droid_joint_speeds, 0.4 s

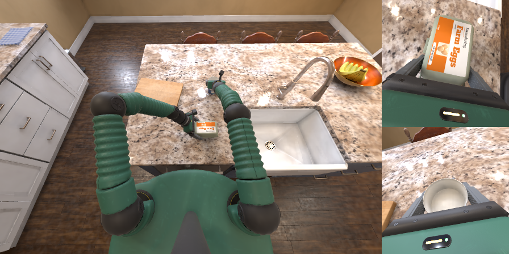R joints -5 77 -6 48 -8 0 15, 864 -169 1016, 82 0 -57, 0 -100 0, 89. L joints 14 59 36 103 15 20 -98, 487 -59 967, 1 -58 -81, -100 -1 0, 103. Torso joints 782. Base. Camera 105 0 1749, 46 0 -89, 0 -100 0

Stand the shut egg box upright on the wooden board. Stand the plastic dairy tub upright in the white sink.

[0.32, -0.49, 0.13, 0.95, -0.13, -0.46, -0.10, 0.35, 0.20, -0.13, -0.04, -0.08, 0.14, -0.02, 0.22, 0.21, 0.000, 0.000, 0.000, 0.000]
